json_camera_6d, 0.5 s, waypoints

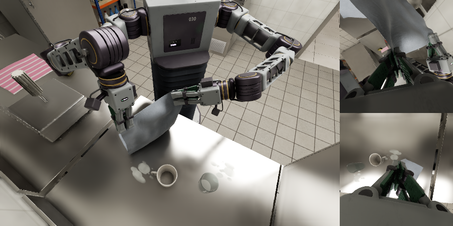R -141 36 468, -2 76 65, -68 -49 55, 2. L 28 -56 548, -93 11 34, -22 57 -79, 2. Camera 705, 2 -57 -82
{"right": {"position": [-0.141, 0.036, 0.468], "rotation": [-0.736, 0.430, -0.524, -0.677, -0.492, 0.547], "gripper": 0.002}, "left": {"position": [0.028, -0.056, 0.548], "rotation": [0.287, 0.811, 0.509, -0.222, 0.573, -0.789], "gripper": 0.002}}

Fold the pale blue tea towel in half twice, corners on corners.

{"right": {"position": [-0.106, 0.109, 0.498], "rotation": [-0.751, 0.417, -0.512, -0.654, -0.574, 0.492], "gripper": 0.000}, "left": {"position": [0.060, 0.017, 0.579], "rotation": [0.341, 0.836, 0.430, -0.290, 0.529, -0.798], "gripper": 0.000}}
